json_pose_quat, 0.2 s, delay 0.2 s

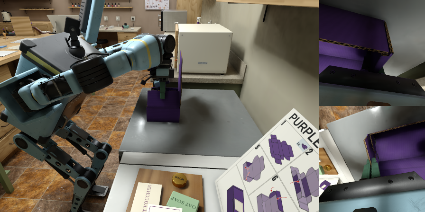R 565 -96 134, 1 -15 -99, -11 98 -15, 2. L 557 124 20, 38 4 -92, -10 99 0, 9. Base. Camera 681 -840 491, -15 87 -48, 99 17 0
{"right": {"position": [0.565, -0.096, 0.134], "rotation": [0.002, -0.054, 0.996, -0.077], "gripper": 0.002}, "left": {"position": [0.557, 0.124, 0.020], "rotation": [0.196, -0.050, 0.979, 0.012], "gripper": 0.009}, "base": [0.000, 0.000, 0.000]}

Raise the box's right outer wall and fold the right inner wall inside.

{"right": {"position": [0.566, -0.095, 0.133], "rotation": [-0.001, -0.054, 0.996, -0.075], "gripper": 0.054}, "left": {"position": [0.558, 0.125, 0.007], "rotation": [0.190, -0.051, 0.980, 0.024], "gripper": 0.007}}
